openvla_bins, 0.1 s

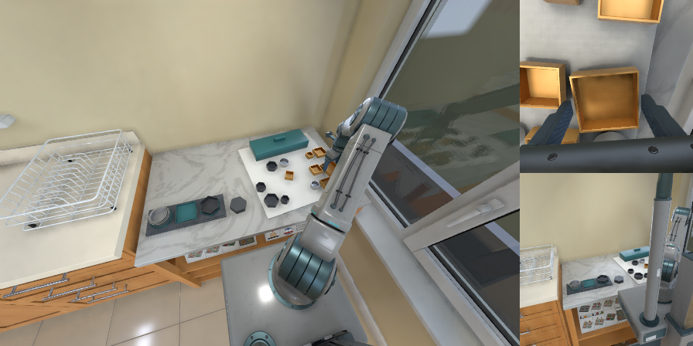R 382 -41 928, 1 64 77, 86 -40 31, 83. Base. Head -15 51. Camera 736, 0 -64 -77

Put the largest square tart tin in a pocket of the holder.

128 128 128 128 129 129 170 128 128 128 128 128
